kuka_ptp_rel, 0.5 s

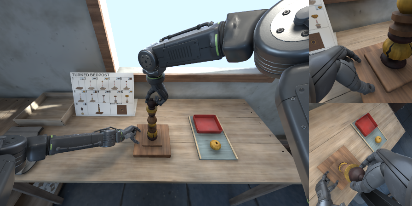R joints 126 4 -129 81 130 -73 140, 520 10 1087, -6 48 -87, 10 -87 -49, 21, tips 13 15 104, 13 61 105, 6 37 60, -8 34 54, -18 33 49. L joints 65 46 -104 98 17 -21 110, 522 94 825, -2 -58 -82, -100 4 0, 42, tips 15 -1 105, 14 -76 106, 5 -36 61, -8 -34 55, -18 -33 49. Torso joints 757. Base. Head 0 42. Camera 137 2 1434, 74 0 -67, 0 -100 0

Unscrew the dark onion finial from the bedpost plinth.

R: PTP_REL {A1 -6.70, A2 2.93, A3 8.55, A4 -3.86, A5 -10.15, A6 0.86, A7 -59.43}
R: GRIP(6.1)
R: SET_thumb({thumb_x -0.5, thumb_y 2.5, thumb_z -1.3})
R: SET_index({index_x 0.0, index_y -3.2, index_z -1.0})
R: SET_middle({middle_x 0.0, middle_y 0.1, middle_z -4.6})
R: SET_ring({ring_x 0.0, ring_y 0.0, ring_z -2.4})
R: SET_little({little_x 0.3, little_y 0.0, little_z -3.0})
L: PTP_REL {A1 0.13, A2 0.03, A3 -0.08, A4 0.03, A5 0.13, A6 0.03, A7 -0.04}
L: GRIP(43.9)
